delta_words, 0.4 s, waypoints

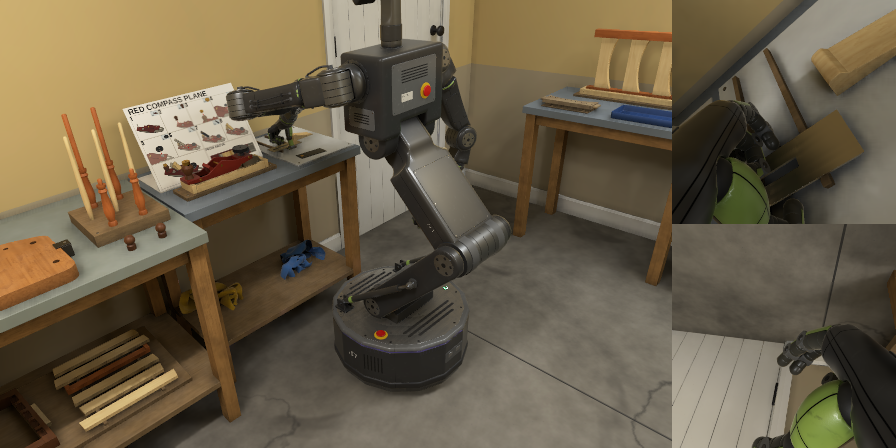R 302 1009 1934, -11 -4 99, -20 98 2, 70, tips 15 5 124, 24 89 125, 6 90 126, -10 40 66, -22 39 60. L -247 674 1890, -1 100 -1, 68 0 -73, 32, tips 16 -14 108, 16 -79 110, 6 -44 74, -10 -40 66, -22 -39 59. Base. Camera 1443, -3 48 88, 100 7 0

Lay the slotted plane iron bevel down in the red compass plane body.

R right 0 close 1t500500500i500500500m500500500r500500500l500500500 L right 0 close 23t501485496i502515495m500500497r500500497l501500497
